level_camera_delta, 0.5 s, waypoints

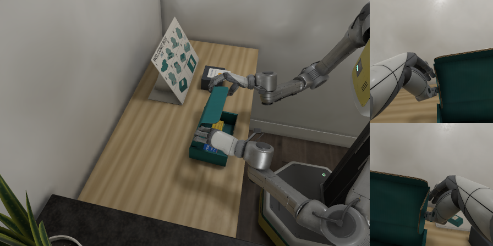R 135 852 921, -74 63 -25, -67 -63 39, 31, tips 15 27 134, 25 74 136, 7 74 135, -11 74 131. L 74 851 683, -53 63 57, 77 63 3, 26, tips 15 -31 133, 24 -74 135, 7 -73 135, -11 -74 131. Base. Camera 1806, 0 75 66, 100 0 0

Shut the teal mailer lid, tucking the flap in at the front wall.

R550531486499498499501t499498500i501498500m500501500 L551531489499502499497t499499500i500503500m500501500r500505500 B500500500
